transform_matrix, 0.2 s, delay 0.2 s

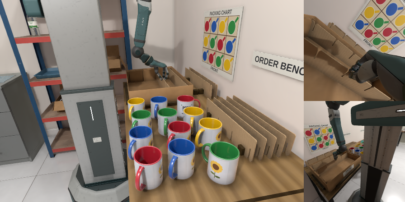R 44 -443 91, 2 -18 -98, -12 -98 18, 0, tips 13 40 124, 21 52 126, 2 55 125. Base. Camera -1077 -191 442, 90 -14 -41, -17 -98 -5
matrix: 0.993 -0.116 0.019 0.044 -0.111 -0.977 -0.182 -0.443 0.039 0.179 -0.983 0.091; gripper: 0.000; thumb: 0.013 0.040 0.124; index: 0.021 0.052 0.126; middle: 0.002 0.055 0.125
base: 0.000 0.000 0.000

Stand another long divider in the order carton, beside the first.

matrix: 0.993 -0.117 0.019 0.044 -0.112 -0.977 -0.182 -0.443 0.040 0.179 -0.983 0.090; gripper: 0.018; thumb: 0.015 0.030 0.124; index: 0.021 0.066 0.124; middle: 0.003 0.062 0.125
